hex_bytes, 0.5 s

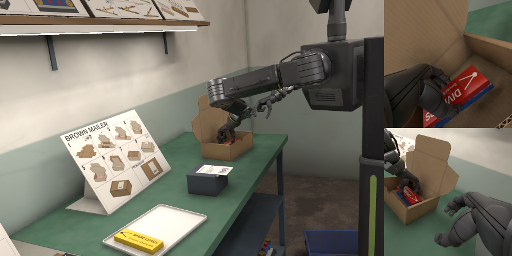R 316 390 1722, -32 88 -36, -94 -23 27, 45, tips 12 10 104, 20 68 105, 5 69 105, -8 34 56, -18 33 50. L 123 477 1572, 0 100 0, 78 0 -62, 39, tips 12 -12 104, 20 -64 105, 5 -64 105, -8 -35 47, -18 -35 42. Base. Camera 517, -2 24 97, 100 9 0

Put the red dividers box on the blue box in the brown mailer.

8008008008008008006F98008008008008008008008008008008008008008008007F580382F8008008007267E594583F80D74D81B80874C829800800800800800800800800800
